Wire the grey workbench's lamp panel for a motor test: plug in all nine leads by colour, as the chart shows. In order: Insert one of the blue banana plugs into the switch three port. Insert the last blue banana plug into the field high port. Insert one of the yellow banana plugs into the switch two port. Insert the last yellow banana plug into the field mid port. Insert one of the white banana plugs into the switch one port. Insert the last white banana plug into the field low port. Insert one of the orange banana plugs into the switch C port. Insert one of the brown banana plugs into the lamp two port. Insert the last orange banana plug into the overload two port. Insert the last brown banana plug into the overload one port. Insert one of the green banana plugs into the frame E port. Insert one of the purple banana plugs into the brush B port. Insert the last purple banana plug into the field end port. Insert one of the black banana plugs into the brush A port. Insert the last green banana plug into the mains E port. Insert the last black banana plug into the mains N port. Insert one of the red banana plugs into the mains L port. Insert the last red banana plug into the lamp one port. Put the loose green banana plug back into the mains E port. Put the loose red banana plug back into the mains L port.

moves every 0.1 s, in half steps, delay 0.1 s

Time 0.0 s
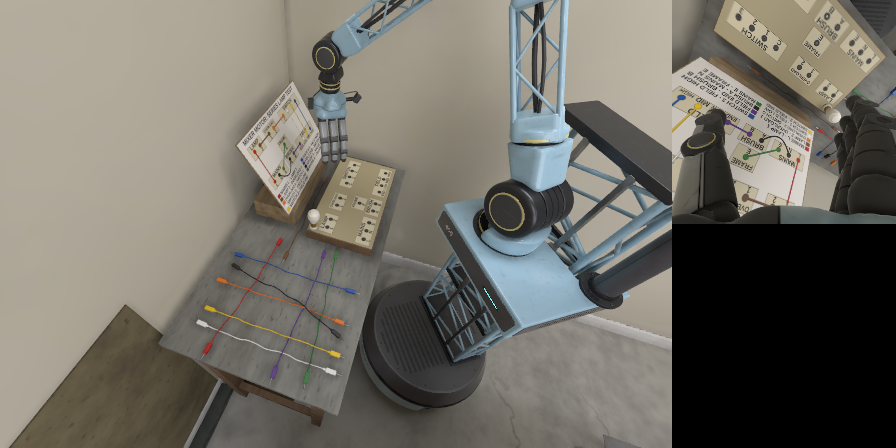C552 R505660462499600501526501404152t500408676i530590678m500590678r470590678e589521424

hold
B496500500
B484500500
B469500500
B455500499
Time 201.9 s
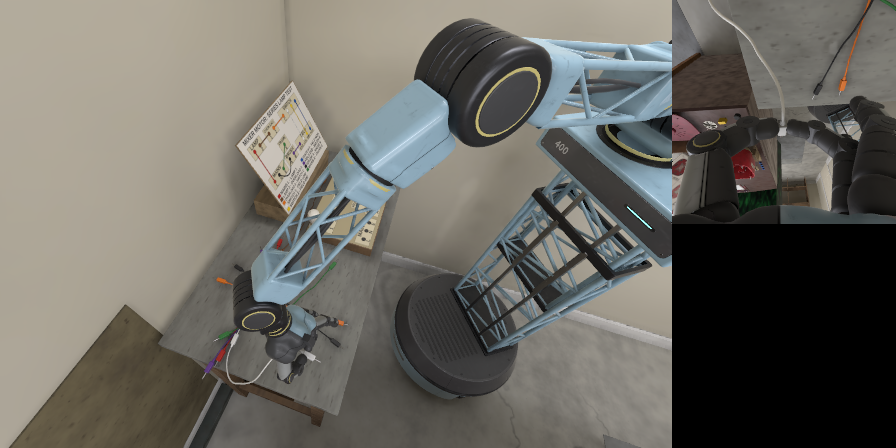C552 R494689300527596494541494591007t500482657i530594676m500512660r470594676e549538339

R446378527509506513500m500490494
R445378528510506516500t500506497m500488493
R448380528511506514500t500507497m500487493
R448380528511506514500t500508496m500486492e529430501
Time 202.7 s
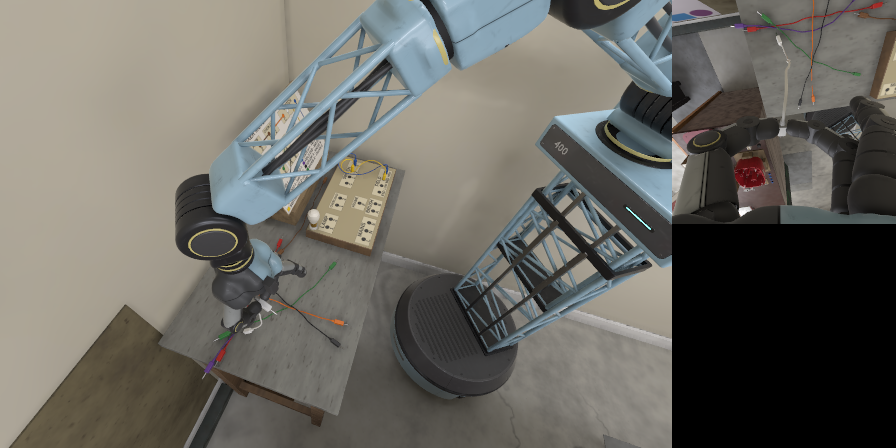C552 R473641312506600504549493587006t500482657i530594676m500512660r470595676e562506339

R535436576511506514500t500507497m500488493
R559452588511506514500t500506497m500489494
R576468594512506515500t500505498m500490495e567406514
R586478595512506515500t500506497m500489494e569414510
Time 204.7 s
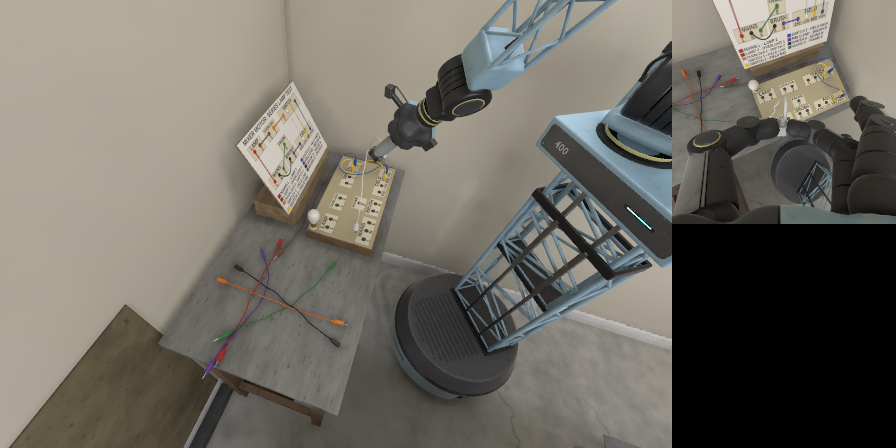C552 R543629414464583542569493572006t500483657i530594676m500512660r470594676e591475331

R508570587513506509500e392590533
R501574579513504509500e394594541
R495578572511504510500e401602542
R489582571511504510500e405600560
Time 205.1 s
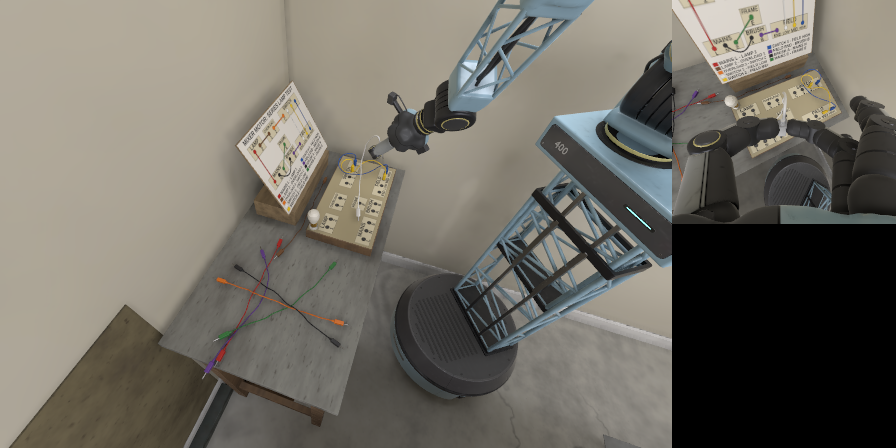C552 R543643432460576551572492569006t500483657i530594676m500512660r470594676e570493338

R484586572512504508500e413596584
R484588575512506508500e420602578
R484588575511506510500
R484586572512504511500
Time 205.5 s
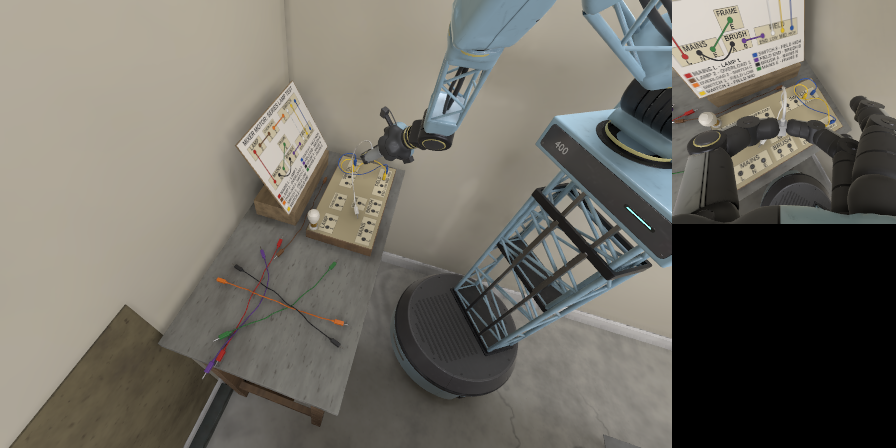C552 R540659447458570558575492565006t500483657i530594676m500512660r470594676e553514352

R481586573513504509500
R481590578513504509500e454640528
R480592580513504509500e462640530
R480594580513504509500e471646530
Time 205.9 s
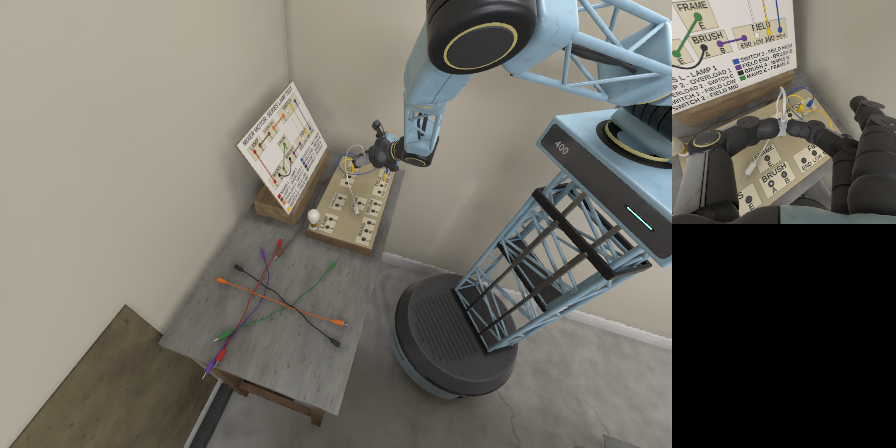C552 R536676462455561565578491562006t500483657i530594676m500512660r470594676e544541358

R479594577512504511500e480644530
R482596576513506509500
R484590563512504508500
R488580550508504506500
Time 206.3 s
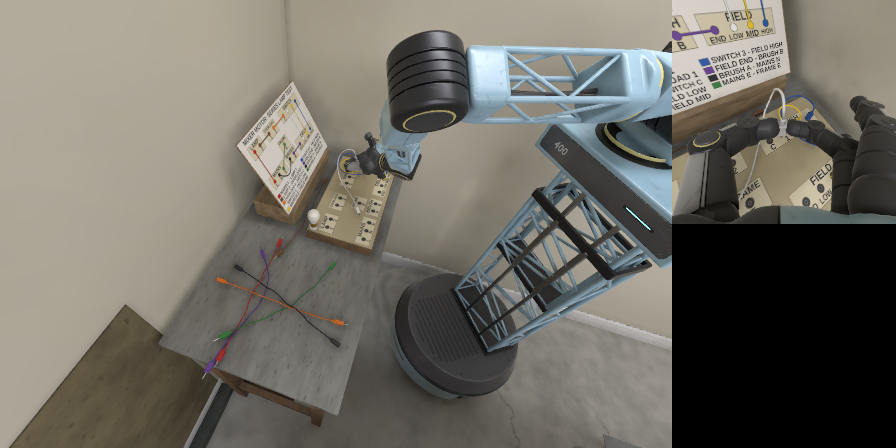C552 R531695478454552572580491559006t500483657i530594676m500512660r470594676e541568365

R494564530504502504500e504578518
R496548516e506560505
R498532504e504536500
R500520500t500507497m500488493e502516501
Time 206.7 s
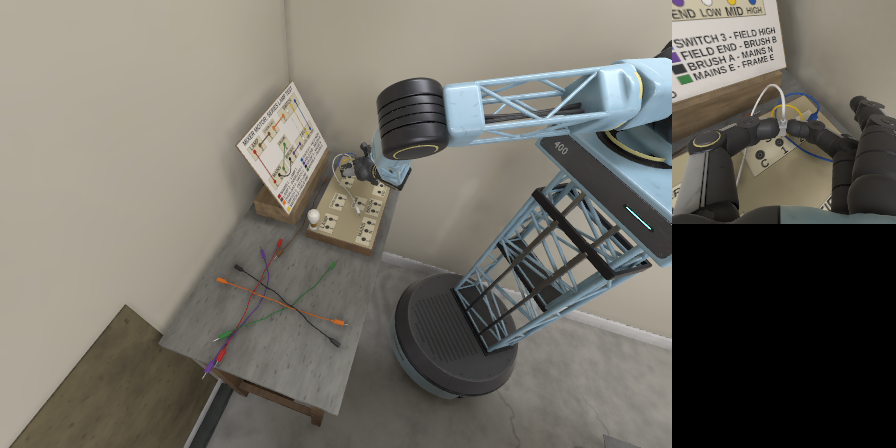C552 R529706484453549574581491558006t500483657i530594676m500512660r470594676e542581367

R500510500t500505499i500499501m500492496e501508503
Rt500504499m500493497e500502500
hold
hold
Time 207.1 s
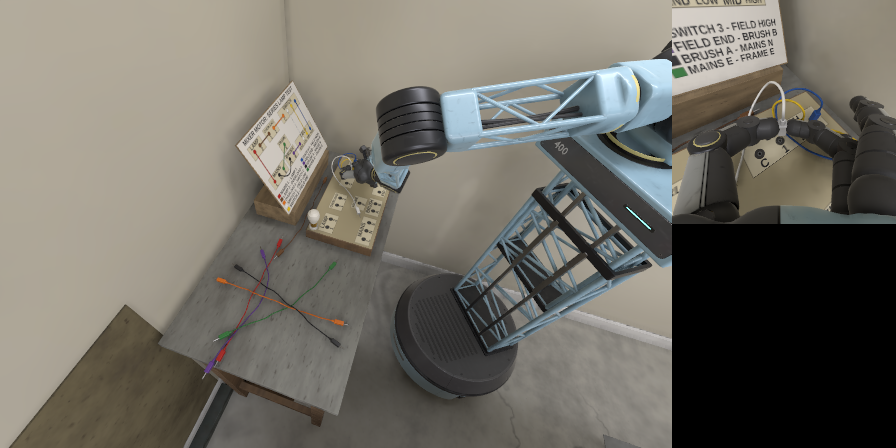C552 R530708484453549573581491558007t500482658i530594677m500512661r470594676e542582367

hold
R500508500504500502500
R501516498
R502522496503500504500i500501499m500492495
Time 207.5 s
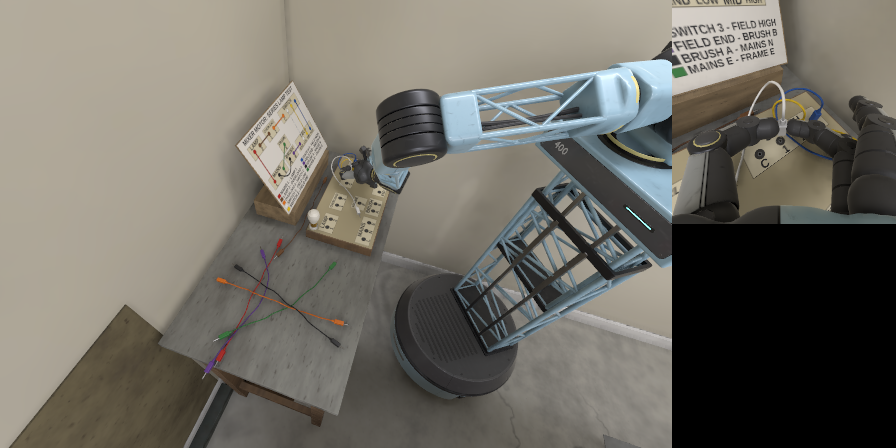C552 R530710484453548574581491558007t500482658i530594677m500512661r470594676e542584367

R500520500503500504500m500492496
R501518503
R499514502
R500512500
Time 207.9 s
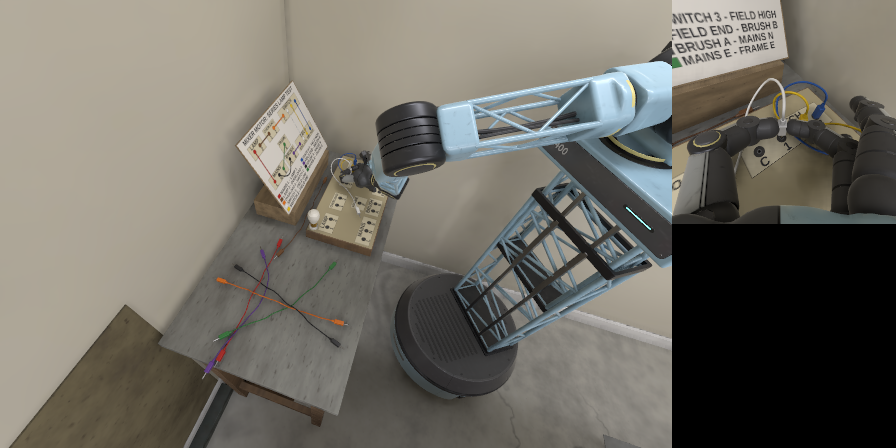C552 R530713484452546575581492557007t500482658i530594676m500512661r470594676e543589367

R500510500
hold
hold
Rt500506498m500490495
Rt500506497m500489494
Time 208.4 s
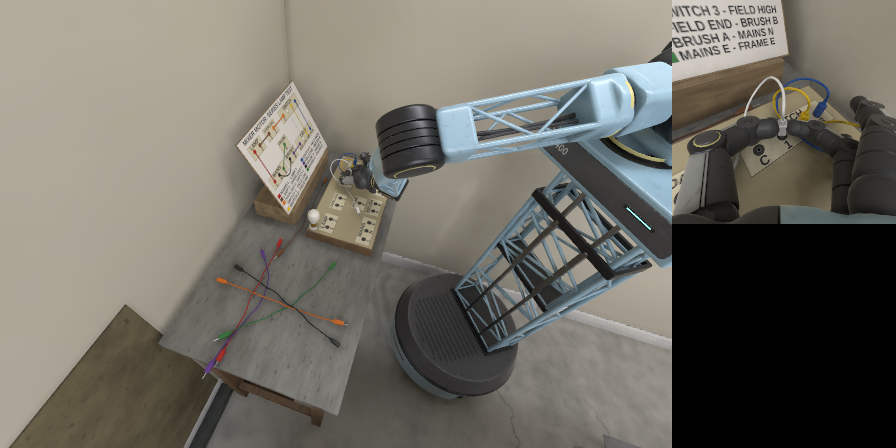C552 R530714484452546575581492557007t500482658i530594676m500512661r470594676e543589367

Rt500507497m500488493
Rt500508496m500486492
Rm500485492
hold
Rt500508496
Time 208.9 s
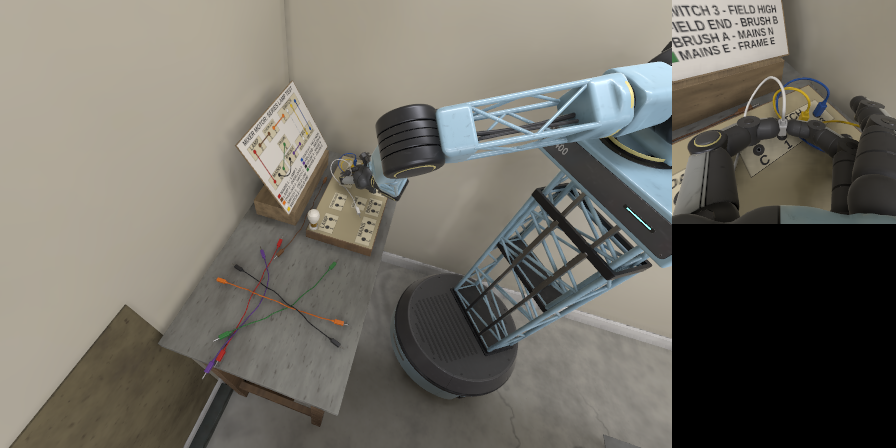C552 R530714484452546575581492557006t500483657i530594676m500512661r470594676e543589367

R500500500489500495500
R500500500478502486500
R499500502466504478500
R501502503457504474500e491374607
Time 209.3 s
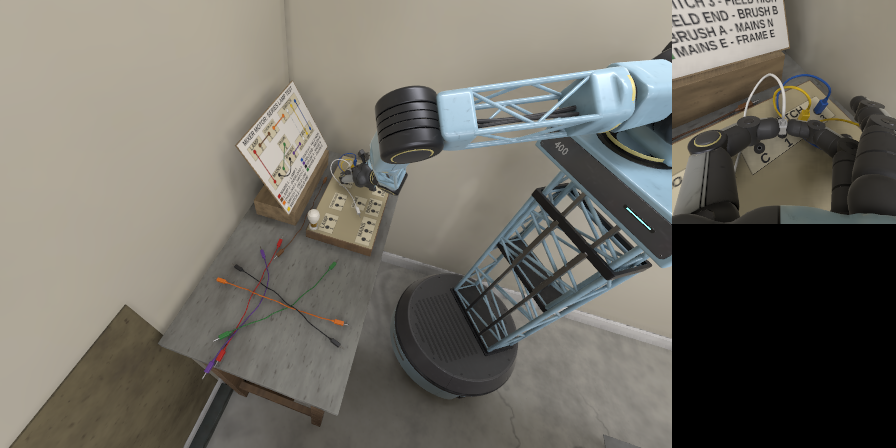C552 R530715484457559569582492557006t500483657i530595676m500512661r470594676e541578375

R501500503455504473500
R501498503459504475500
R502498501461504476500e524392629
R502498501463502477500
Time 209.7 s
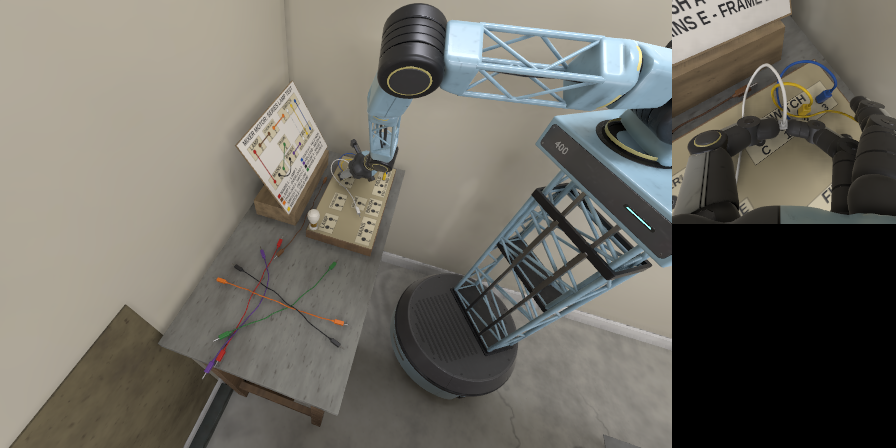C552 R530716484472581551582493557006t500483657i530595676m500512661r470594676e542556398

R501498503463502479500
R501498503467502481500
R501498503467502481500
R500500500467502481500
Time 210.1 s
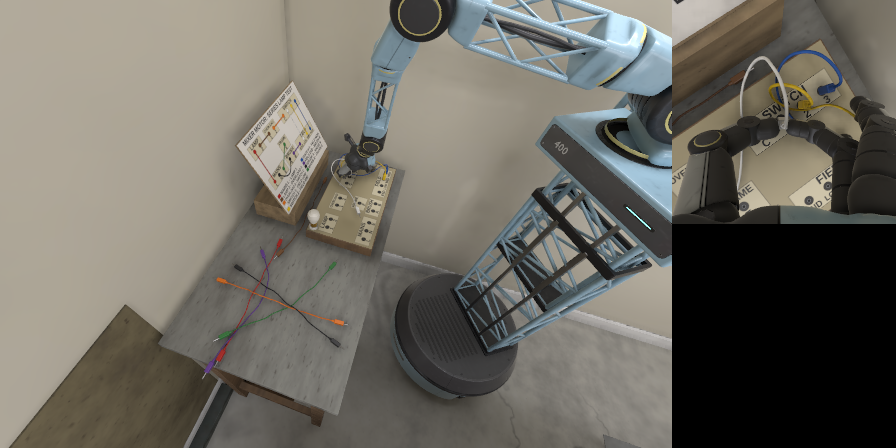C552 R531716484486593533582493557006t500483657i530595676m500512661r470594676e550542424

R501498503467502481500
R502500501467502481500
R500502500469502482500e564504600
R500508500471502486500
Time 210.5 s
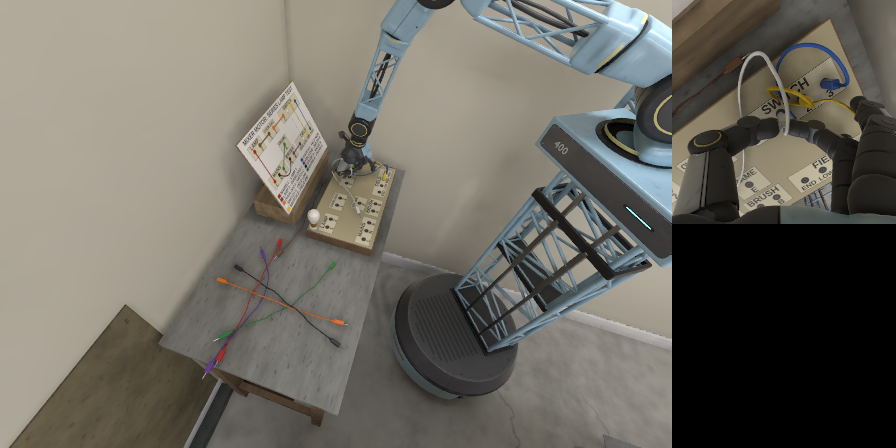C552 R531716484499599513582493557006t500483657i530595676m500512661r470594676e563539446

R501512498477502488500
R500514500
R501514498
hold
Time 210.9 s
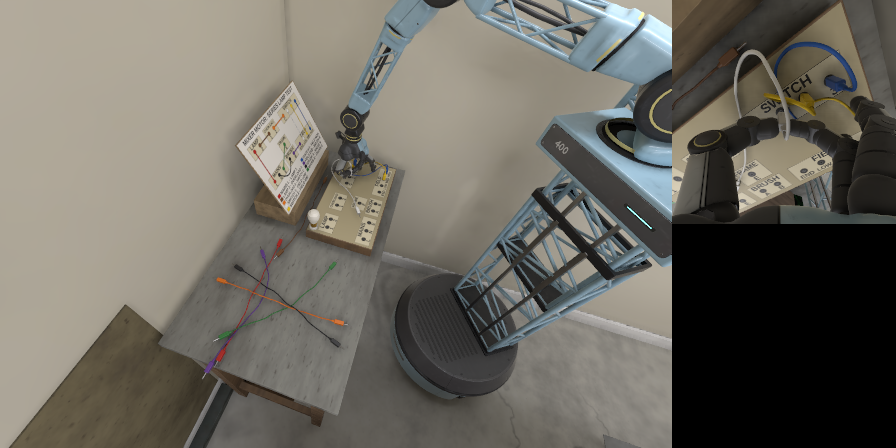C552 R531718484505600504582494557006t500483657i530595676m500512661r470594676e567543454

hold
hold
hold
hold
R501500498t500507497i500503499m500487493r500503499
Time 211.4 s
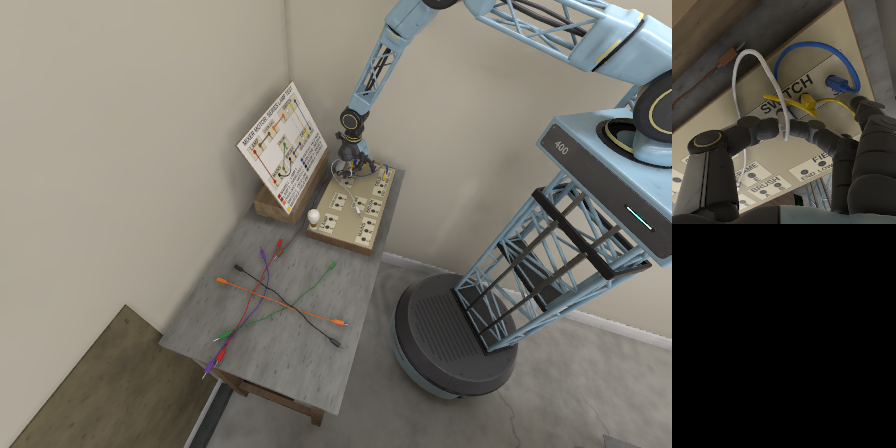C552 R531718484505600504582494557006t500483657i530595676m500512661r470594676e567543454

R500496500t500503499i500513494m500494496r500514493
R500486500t500499500i500522487m500503499r500522487
R499476502t500497500i500521486m500505499
R496474504i500516489m500505499r500516489
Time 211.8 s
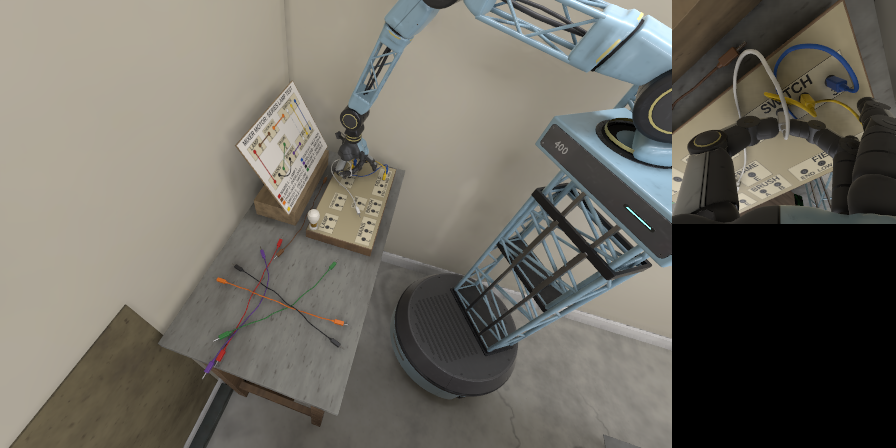C552 R531716484505600504582494557009t500482658i530610668m500514661r470609668e568541454

R496482504t500498500i500510492m500504500r500512491
Rt500499500i500506495m500502500r500509493
Ri500502498
Ri500505496m500499500
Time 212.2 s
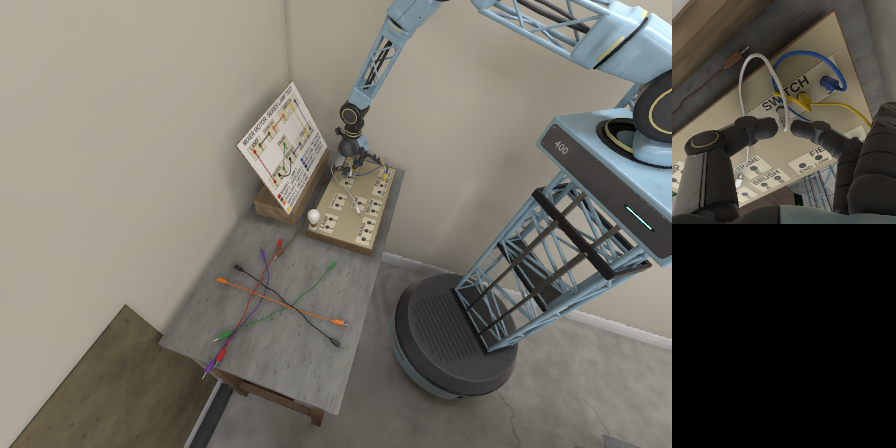C552 R530713485505600504582494557015t500480658i530621661m500518660r470624658e568540454

hold
Ri500503497
hold
hold
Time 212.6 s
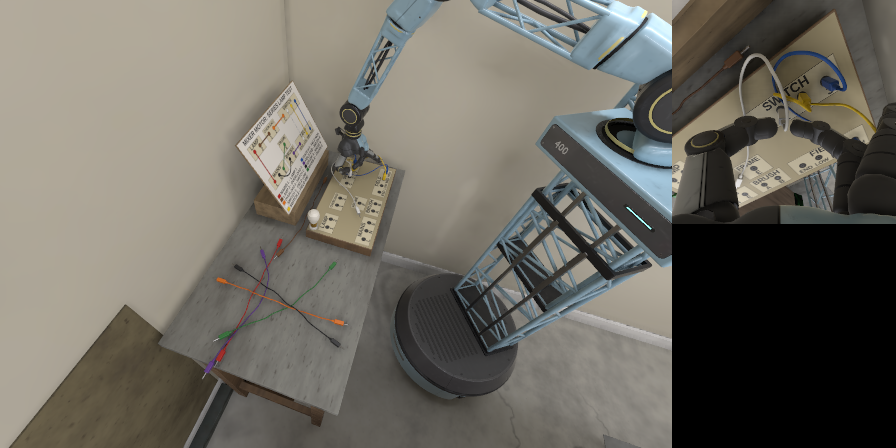C552 R530713485505600504582494557014t500480658i530624657m500517660r470625657e568540454

Rt500503500m500497500
R500498500t500505500m500495500
Rm500495500
Rt500504500m500495500
Rt500504500m500495500
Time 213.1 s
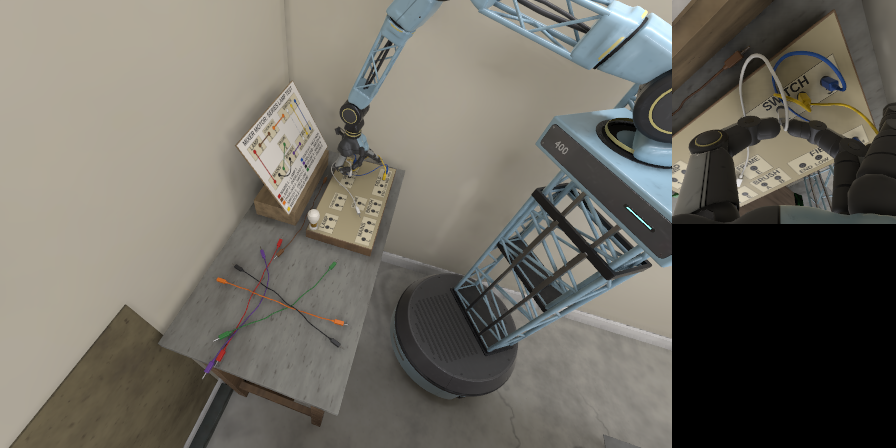C552 R530713485505600504582494557005t500484658i530624657m500512660r470625657e568539454

Rm500495500
Rt500504500m500495500
R500500500t500502498i500499501m500495497r500499501
Rt500504498i500495504m500493496r500497503
Rt500505497i500493506m500492495r500496504
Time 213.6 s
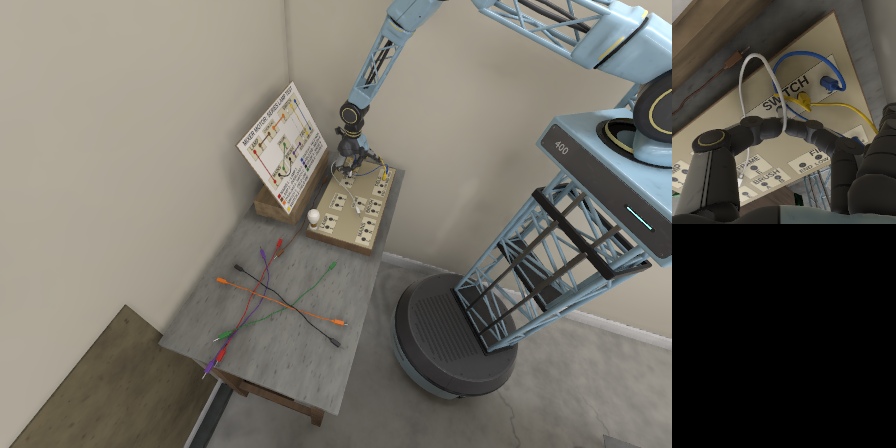C552 R530713485505600504582494557001t500486658i530623658m500510660r470624658e568539454

Ri500492506m500491495r500495504
Rt500506497i500493505r500496503
R500504500i500494505m500490495r500497502
R500508500i500495504m500489494
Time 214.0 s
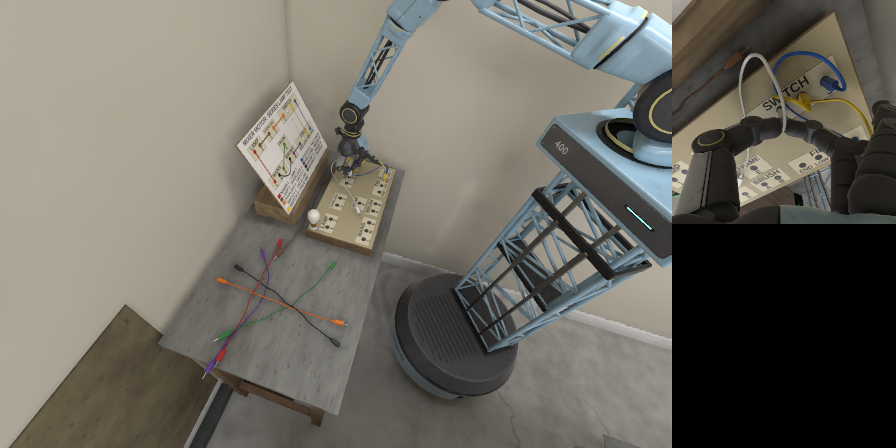C552 R530713485505600504582494557000t500486658i530615665m500509660r470614666e568540454

R500512500t500507496i500495503r500502498
R500516500i500497502m500488493r500503498
R501520498t500508496i500497502m500487493
R503522499i500497502m500486493r500503498
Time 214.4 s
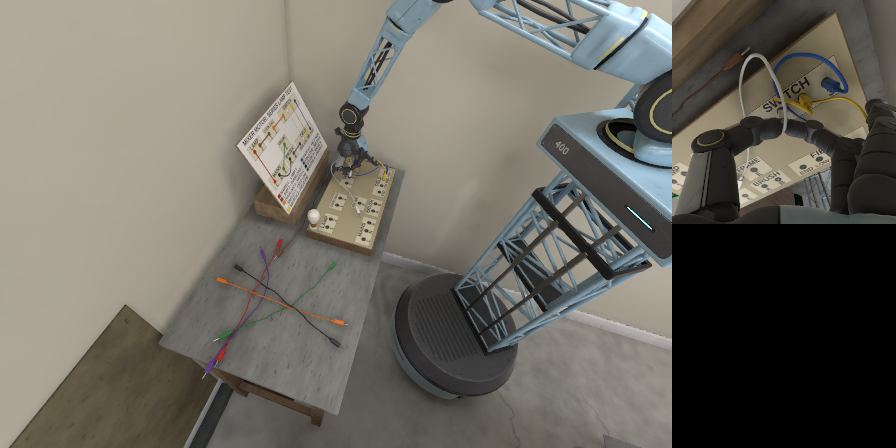C552 R530714485505600504582494557001t500486657i530610668m500510659r470613667e568541454

R503526499
R503528499t500509496i500497502m500484492r500499500
R503530499
Ri500497502m500484492r500499501
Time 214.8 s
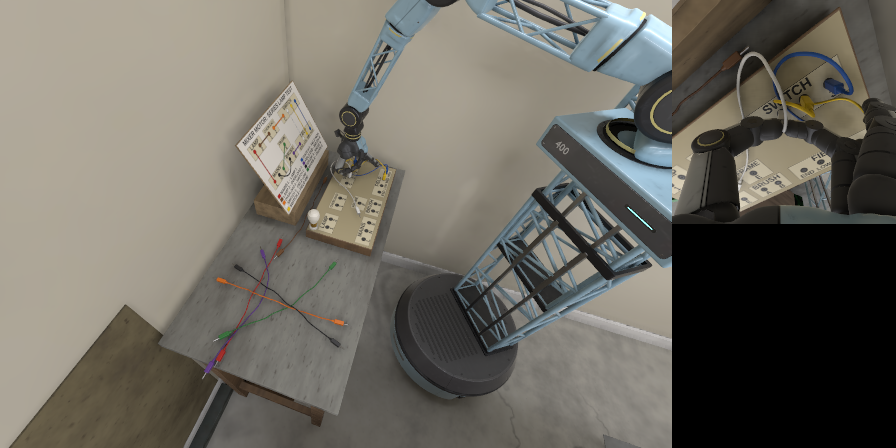C552 R530716485505600504582494557000t500487655i530607670m500510658r470613666e567542454

Rt500509497i500497502m500483492r500494504
hold
Rt500510496i500497501m500482491r500496503
Rm500481491r500497502
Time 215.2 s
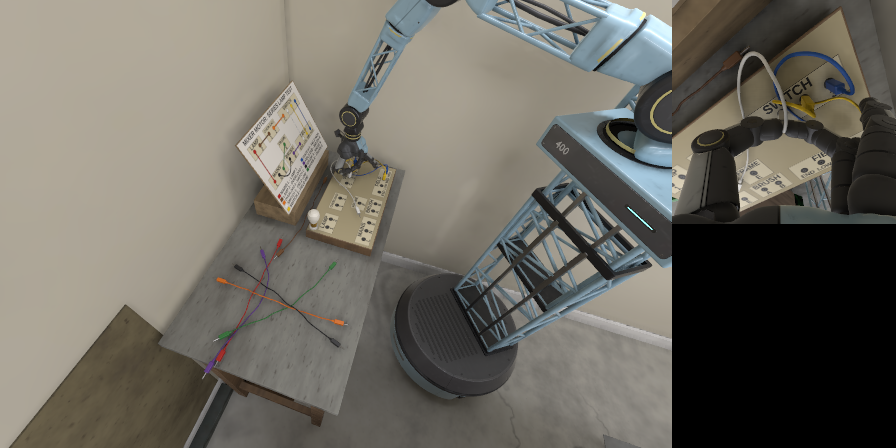C552 R530716485504600503582494557000t500487655i530603672m500509658r470609670e568542454

Rt500511495i500497501m500481490
Ri500496502m500480489r500499500
Rt500512495i500496502m500479489r500499500
Rt500510496i500499501m500482491r500501499
R502516501t500501499i500511494m500494496r500508494
R502514501t500492502i500516490m500507501r500516489
R502510501500500500500t500489502i500516489m500512502r500516489
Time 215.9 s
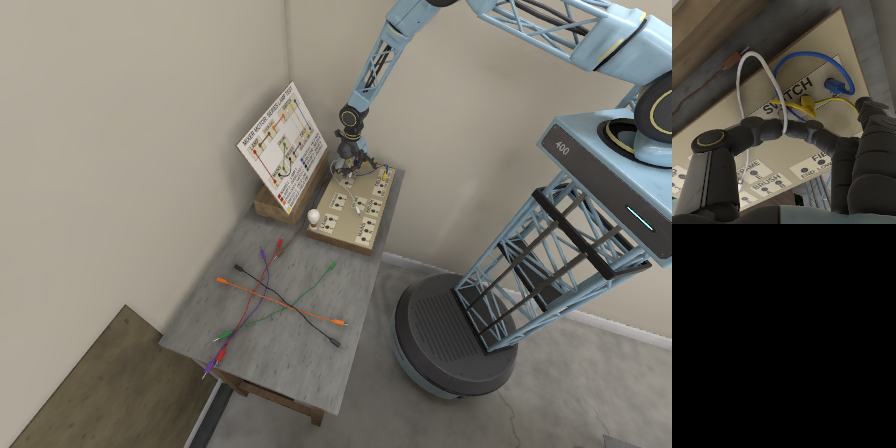C552 R530716485504600503582494557000t500487655i530605671m500509657r470610668e568543454

R503504499t500487505i500515488m500515504r500511491
R503496495t500486506i500511492m500517505
R507486486t500484507m500520506
R514474476t500482507i500503498m500523506
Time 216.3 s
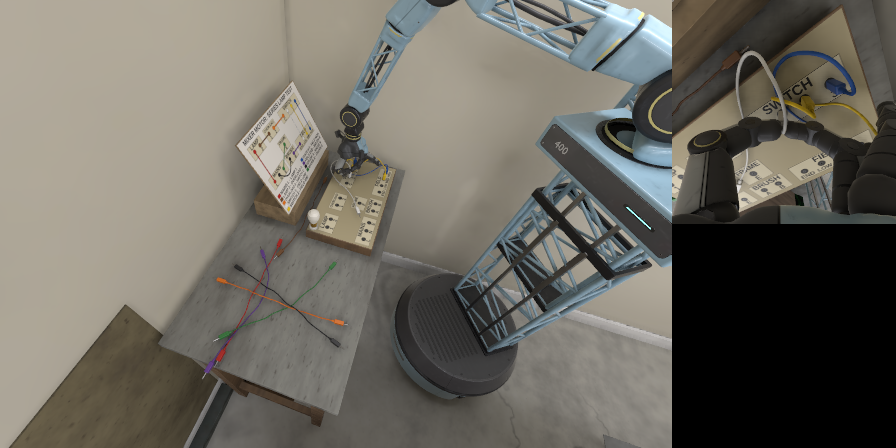C552 R531716485504600503582495557009t500483655i530623658m500516658r470623658e568541454

R516464463t500486505m500505501
R519452463498502499500t500499500m500496499
R518446455495508497500t500505498m500493499
R515444447491512495500t500507498e516444495
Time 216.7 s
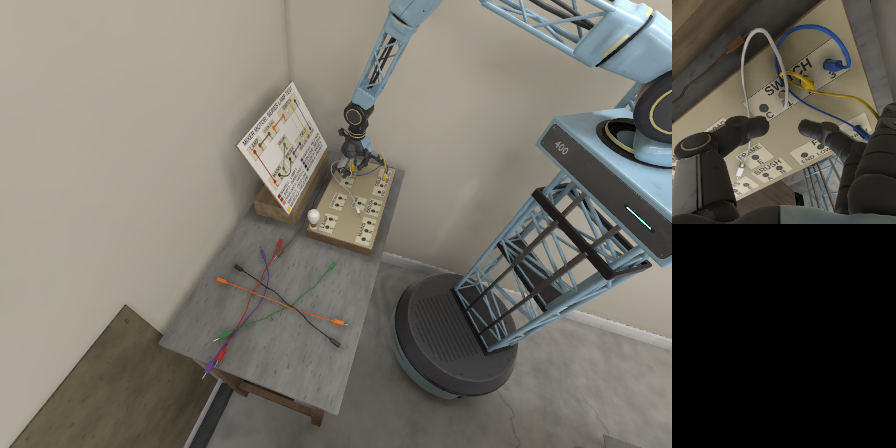C552 R534708478504600503583495556032t500470660i530625657m500526661r470624657e568530451

R507454437484516492500r500501499e517460502
R504470426479522489500e512482506
R499490417473524486500e509506513
R499506410471524486500r500504497e507526521
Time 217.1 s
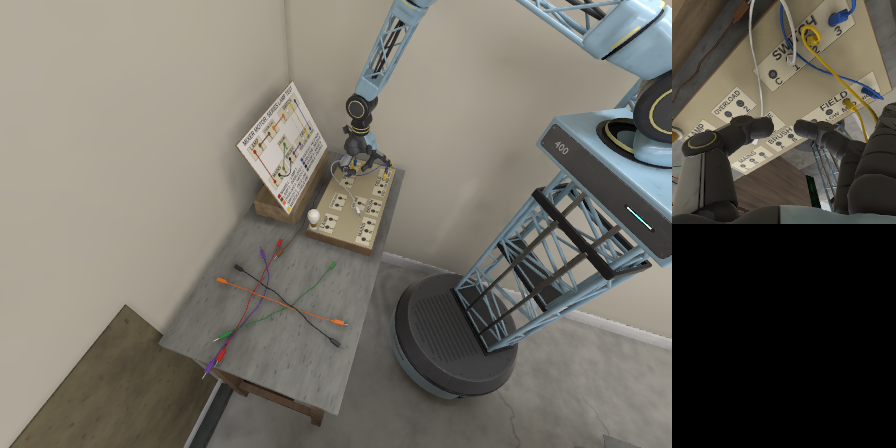C552 R536700464509599491589496545024t500475658i530625657m500522660r470621660e571525452

R501518409470526485500r500506495e503542524
R502528411470526485500e501556525
R498536425471524487500r500499500
R498538445476518490500r500499501
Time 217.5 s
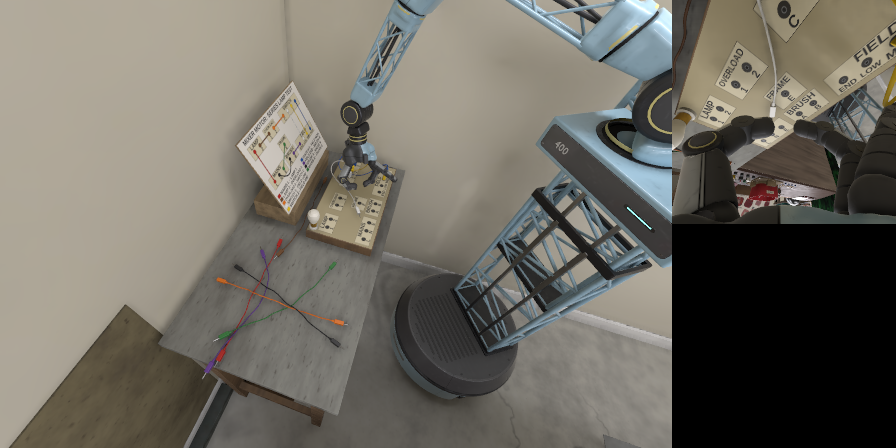C552 R537704446515594470595495531023t500476658i530625657m500522660r470626656e572535457

R499532466485512495500
R499524479492506498500
R500514491496504500500
hold
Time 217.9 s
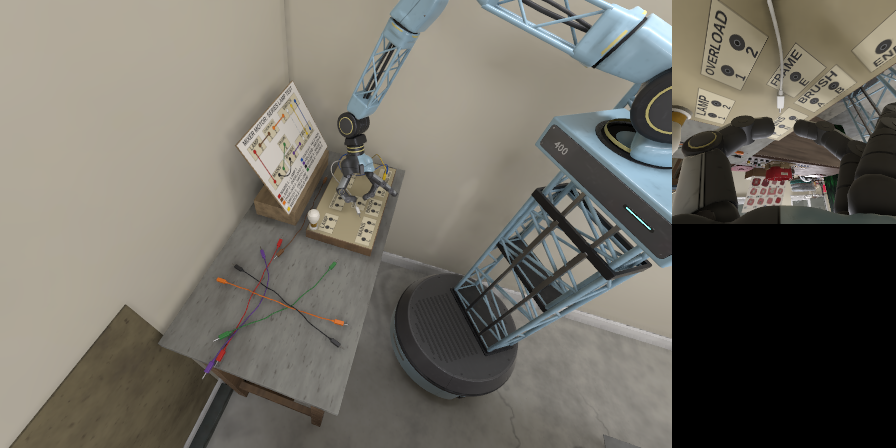C552 R537710439516590460597494524023t500476658i530625657m500522660r470625656e572542459

R502502501
hold
hold
hold
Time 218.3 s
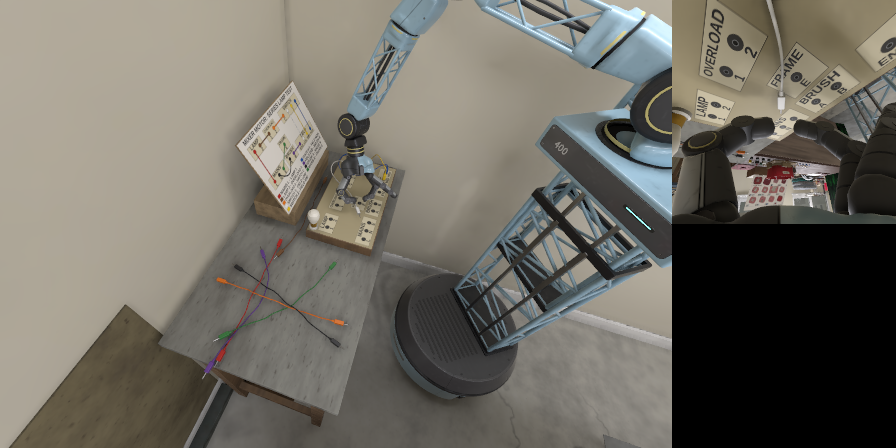C552 R537710439516590459597494524023t500476658i530625657m500522660r470625657e572542460

hold
hold
R501512498500498500500
R501524498500494500500
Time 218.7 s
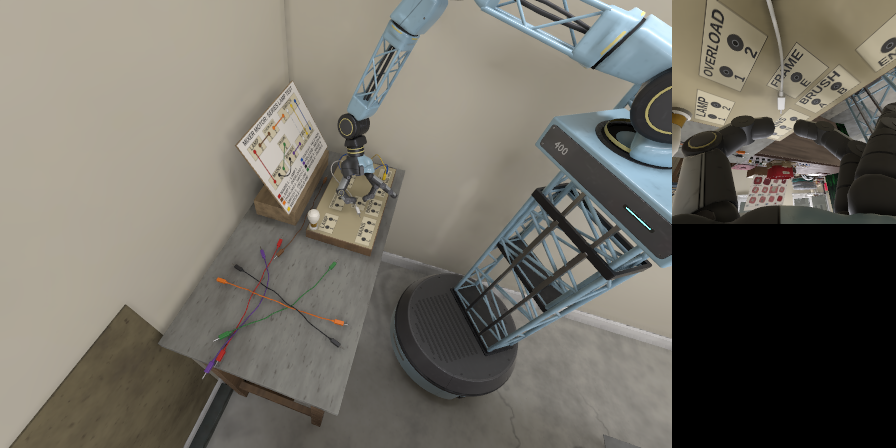C552 R537711439516590459597494524023t500476658i530625657m500522660r470625657e572543460

R499538497500492500500
R496544498500490500500
R499544497
R498534499e496532500
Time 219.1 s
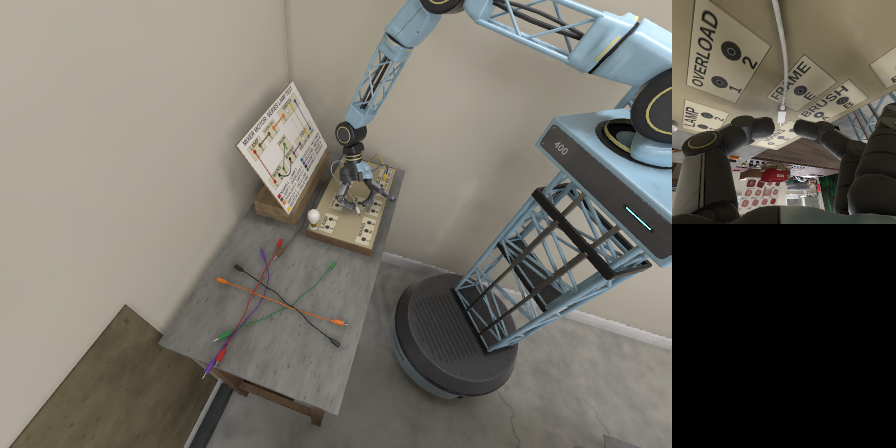C552 R537719438518590460595494530023t500476658i530625657m500522660r470625657e569551458

R500522500e499520502
R500512500e501512503
R503508499e498506499
R503506499i500502498e500502500
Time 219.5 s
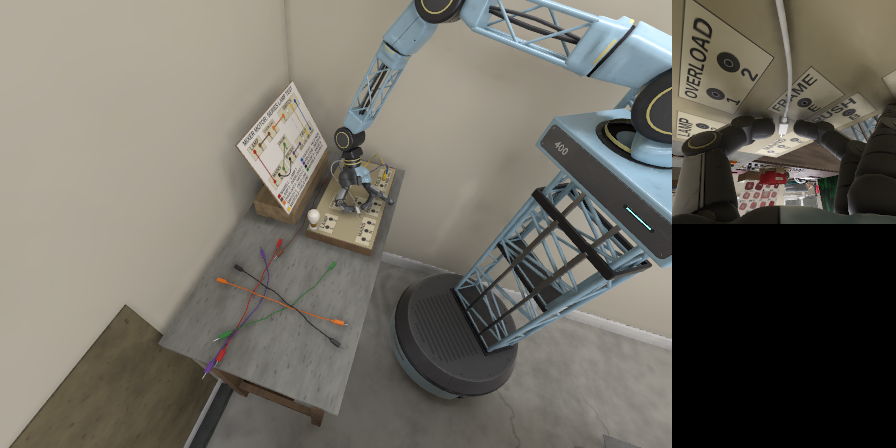C552 R537722438518590460595494530022t500477657i530625657m500522660r470625657e569554459

Re500502500
hold
Rt500499502
hold
Rt500498502
hold
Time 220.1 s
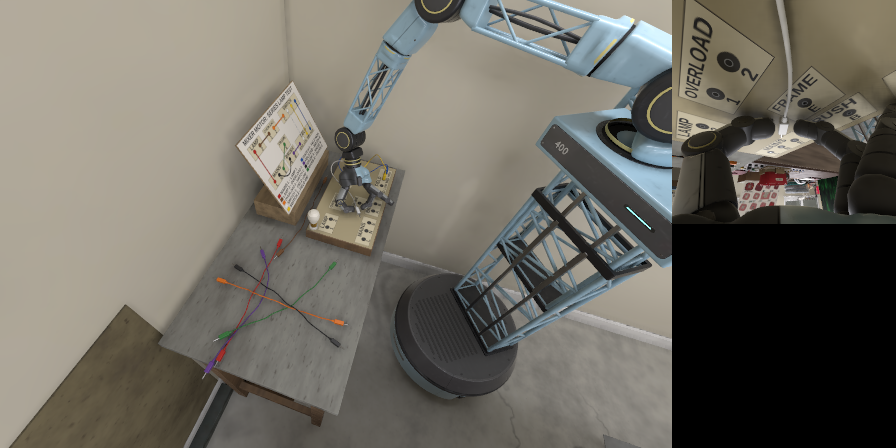C552 R537722438518590460595494530022t500477657i530625656m500522660r470625657e569553459

Rt500500502i500499500m500498500
R502506501t500504501m500495500
Rm500495500
Ri500501499m500495500
R503508499500498500500t500503501m500495500
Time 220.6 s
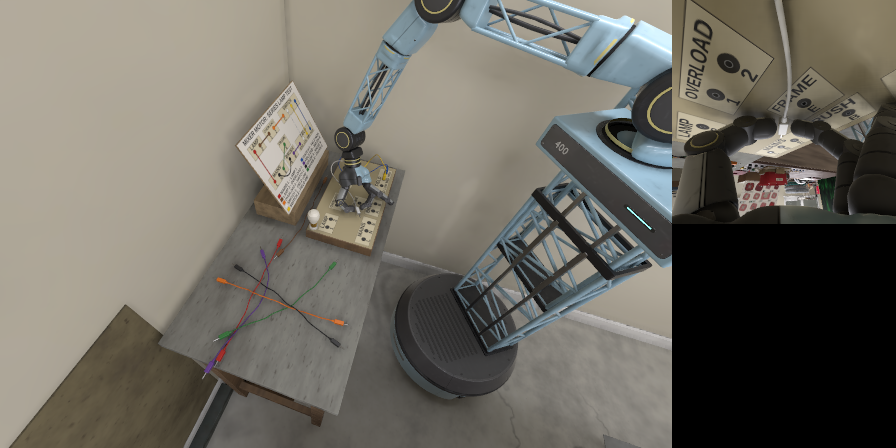C552 R537722438518590460595494530014t500480657i530623658m500517660r470625657e569553458

Rm500495500
Rt500503501m500495500
Rt500503501m500498500
Rt500501499i500500499m500496497r500498502
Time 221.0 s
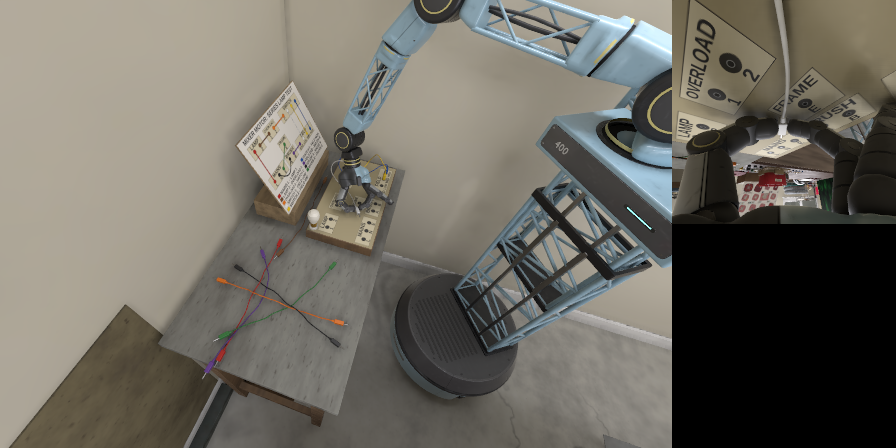C552 R536722438518590461595494530009t500481657i530623658m500514661r470625657e569553458

Rt500503498i500497503m500491494r500495505
Rt500506496i500493506m500487492r500493506
R503506499t500506497i500490508r500492507
Rt500507497m500488494r500492506
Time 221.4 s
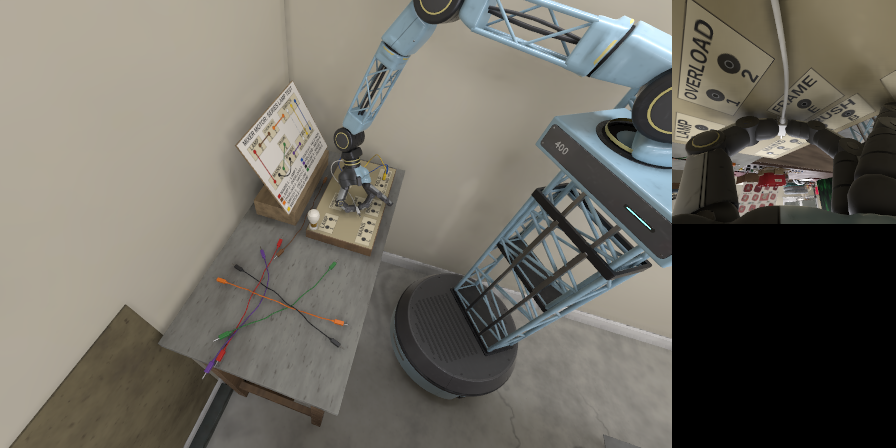C552 R537722439519590461595493530006t500482656i530623659m500512659r470619662e568553457

R501504498i500491507r500492506
Ri500492506r500492506
Rr500492505
hold
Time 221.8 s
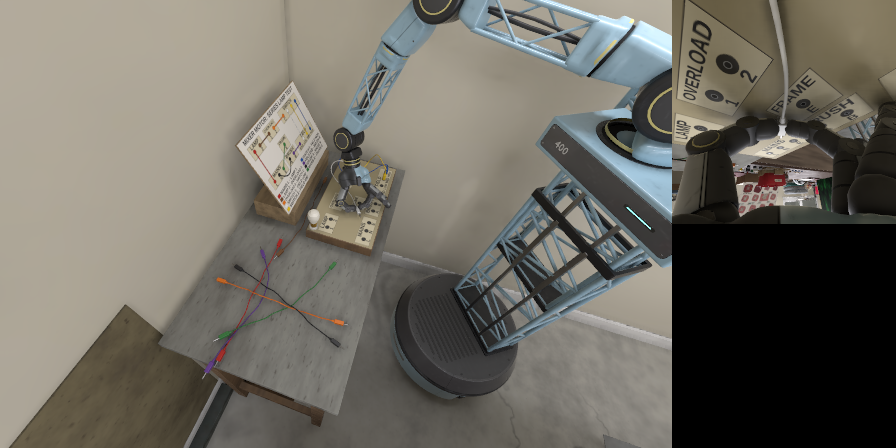C552 R537722439520590461595492530006t500482656i530621660m500511659r470609669e568553457

hold
Rr500495503
Rr500494503
hold
R501500498
